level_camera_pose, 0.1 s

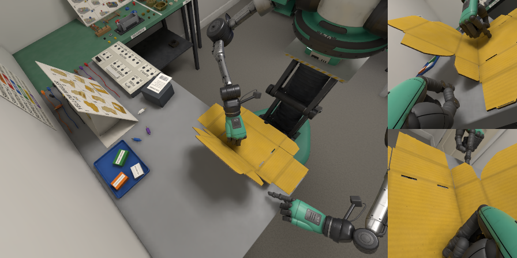R 103 744 350, -1 100 -2, 19 -2 -98, 0, tips 21 44 80, 18 44 123, 6 44 74, -10 40 66, -22 39 60. L 231 747 82, -36 91 21, 78 42 -47, 0, tips 33 -78 94, 28 -106 124, 5 -41 64, -10 -38 59, -22 -38 54. Base. Camera 1559, -10 87 48, 99 12 0
R526686337499600498519498402000t500500500i500500500m500500500r500500500l500500500 L558687271464591521578542453000t500500500i500500500m500500500r500500500l500500500 B500500500

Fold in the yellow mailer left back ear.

R526689338500600500519500402000t500501500i499503501 L555690276464591521578542453000i501496497l501500500
